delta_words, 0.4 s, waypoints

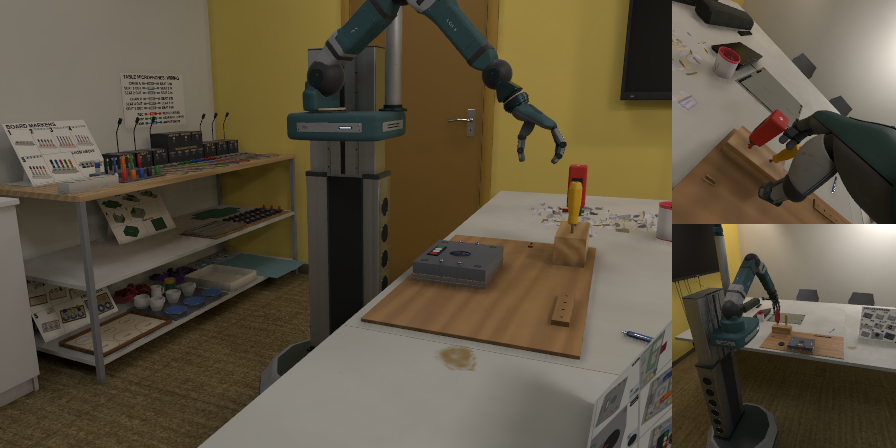R 514 163 1434, -2 100 -3, 87 0 -49, 64, tips 15 7 124, 24 86 125, 6 87 125. Base. Camera 416, 0 22 97, 100 1 0

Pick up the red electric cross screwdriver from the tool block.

R right 98 up 8 near 23 tipnear 1 ccw 3 open 1t500500500i500500500m500500500 B500500500
